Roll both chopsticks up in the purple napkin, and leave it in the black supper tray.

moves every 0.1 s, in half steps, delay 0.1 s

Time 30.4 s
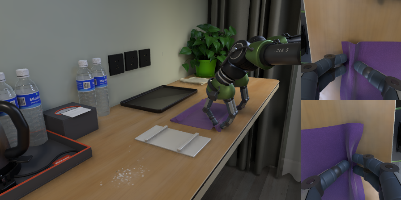C517 R579581465500600500580500440002t500490645i512509646m488509646e677507454 L555582431501600500420501560011t500514643i512486645m488486645e599506342

Rt500504501i500496501m500496501 Lt500499500i500501500
Rt500505500i500495500m500495500 Lm500501500
Rt500505500i500495500m500495500
Rt500502499i500498499m500498499
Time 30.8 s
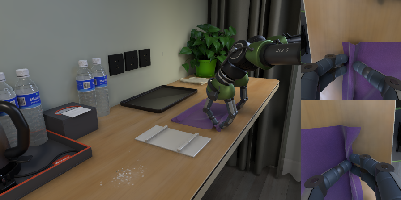C517 R579581465500600500580500440000t500493646i512505648m488505648e678507454 L555582430501600500420501560009t500513643i512487644m488487645e599506342

Rt500506497i500495498m500495498
Rt500509496i500493497m500493497
hold
R506502499 L501494497
R508488498500500500500 L504482496501500502500
R514474493 L510468493i500501501
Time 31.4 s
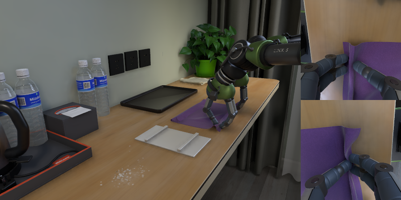C517 R580581465500600500580500440000t500493646i512505647m488505647e678507454 L555581430501600500420501560009t500513643i512487645m488487645e599506341

R518462487 L518458487t500499500
R519462484 L520462486
Lt500499500m500501500
Lt500502502i500500501m500499502
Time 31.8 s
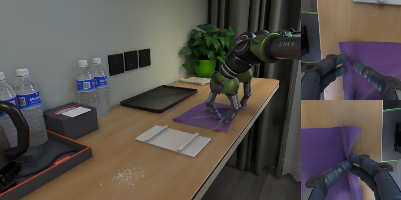C517 R582575463500600500580500440000t500493646i512505647m488505647e682506455 L558575428500600500420500560007t500512643i512488645m488487645e599505337

L502496499t500501502i500502501m500501502
Lt500500502i500503501
Lt500498501i500504500m500504500
Lt500496501i500505500m500505500
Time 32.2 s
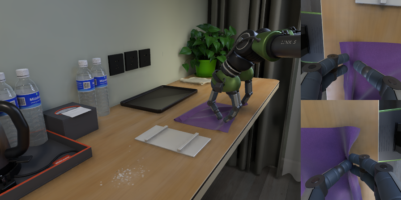C517 R582575463500600500580500440000t500493646i512505647m488505647e682506455 L558575428500600500420500560006t500513645i512490647m488488647e599505337

Lt500496500i500505500m500505500
Lt500495500i500505500m500505500
L500502500t500499500i500501500m500501500
R500500500 L499502503t500496499i500503499m500503499
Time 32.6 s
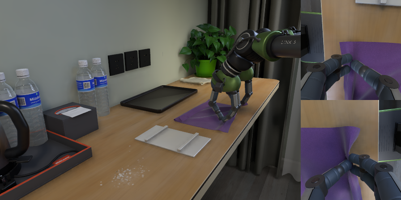C517 R582575463500600500580500440000t500493646i512505647m488505647e682506455 L558575428500600500420500560000t500508646i512495647m488494647e599505337

Lt500493497i500505498m500505498
hold
Lt500496498m500503499
Lt500499500i500501500m500501500
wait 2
L501500502t500501500i500499500m500498500
L498502505t500509500i500491500m500491500
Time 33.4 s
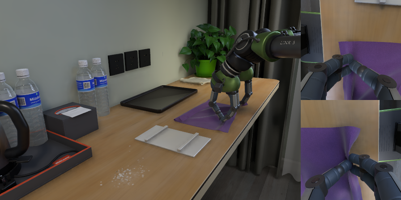C517 R582575463500600500580500440000t500493646i512505647m488505647e682506455 L558575429500600500420500560000t500506645i512496646m488495646e599505338

L497504508t500516501i500487500m500487501
L498506510499500498500t500516500i500484500m500485500
L499508507t500510500m500489500
L500510504m500494500
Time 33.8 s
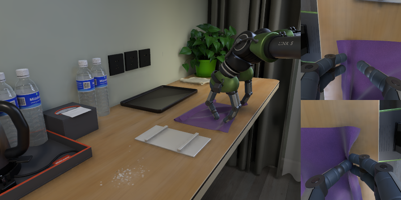C517 R582575463500600500580500440000t500493646i512505647m488505647e682506455 L557576430501600500420501560024t500522645i512481646m488481646e599505339

L499514503
L501518502
L500522500
L500524500
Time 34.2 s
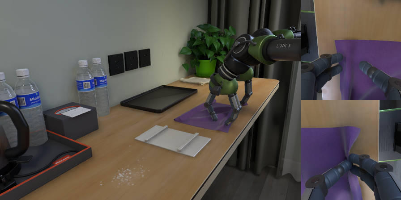C517 R582575463500600500580500440000t500493646i512505647m488505647e682506455 L557579431501600500420501560027t500523645i512478646m488479646e598506340

L500522500
L500518500
L502512499
hold
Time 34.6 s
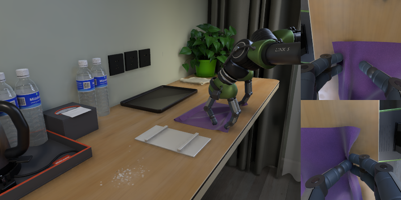C517 R582575463500600500580500440000t500493646i512505647m488505647e682505455 L557581431501600500420501560027t500522645i512478646m488478646e598506341

hold
Lt500501501
Lt500500501i500501501m500501501
Lt500496501i500504501m500504501
hold
Lt500495500i500505500m500505500
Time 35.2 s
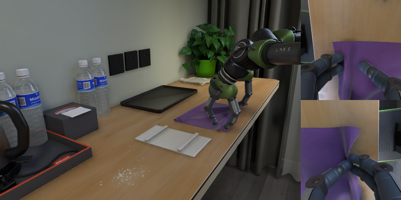C517 R582575463500600500580500440000t500493646i512505647m488505647e682506455 L557581431501600500420500560022t500520646i512481647m488481647e598506341

Lt500495500i500506500m500506500
Lt500495500i500505500m500506500
Lt500495500i500505500m500505500
Lt500495500i500505500m500505500
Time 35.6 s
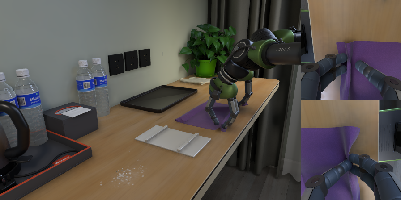C517 R582575463500600500580500440000t500493646i512505647m488505647e682506455 L557581431501600500420500560009t500514645i512487646m488488647e598506341

Lt500495500i500505500m500505500
Lt500496500i500504500m500505500
Lt500496500i500504500m500505500
Lt500496500i500504500m500504500
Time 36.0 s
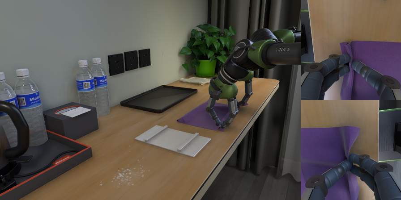C517 R582575463500600500580500440000t500493646i512505647m488505647e682506455 L557581431501600500420500560000t500510645i512492646m488493646e598506341

Li500504500m500504500
Lt500496500i500504500m500504500
Lt500501500i500504500m500504500
Lt500501500i500504500m500502500
Lt500499500i500501500
Lt500495499i500502499m500503499
